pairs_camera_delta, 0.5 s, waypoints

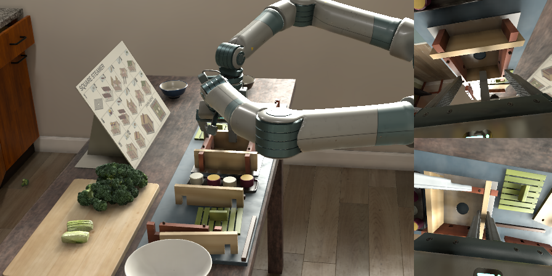R 80 -4 2104, 5 90 44, 20 -44 88, 12. L 67 -14 2046, 16 42 89, -98 -4 20, 125. Base. Camera 976, -5 -90 -44

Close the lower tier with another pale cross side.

R: position x=-2 y=+1 z=+2 rotation rx=+0.0 ry=+0.1 rz=+0.0 grip=+10 | L: position x=+1 y=+1 z=+1 rotation rx=-1.2 ry=+0.1 rz=+0.3 grip=+1 | base forward=+0 left=+0 turn_left=+0.0
